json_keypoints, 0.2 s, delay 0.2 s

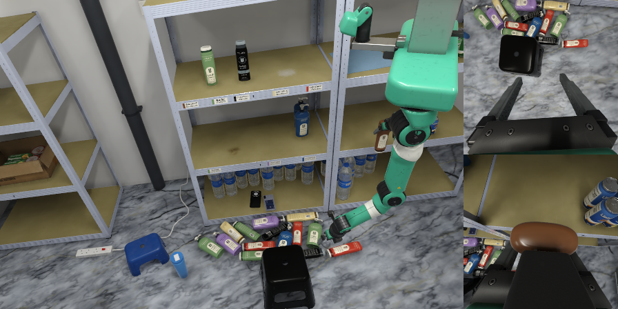R 101 -533 723, 29 -54 -79, -88 -48 0, 66. L 220 207 590, 27 -24 -93, -75 -66 -5, 80. Base. Camera 46 1205 2000, 41 -65 -64, -89 -43 -13
{"right": {"points": [65.6, -468.5, 818.1, 138.4, -512.4, 723.2, 63.1, -553.1, 722.9]}, "left": {"points": [187.6, 235.9, 702.0, 182.9, 173.8, 587.9, 257.7, 240.0, 592.6]}, "base": [0.0, 0.0, 0.000]}

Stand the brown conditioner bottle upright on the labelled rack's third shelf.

{"right": {"points": [60.4, -458.5, 818.1, 128.4, -504.9, 723.0, 61.9, -540.9, 723.0]}, "left": {"points": [187.7, 235.3, 701.9, 183.2, 172.9, 587.9, 257.9, 239.1, 592.6]}}
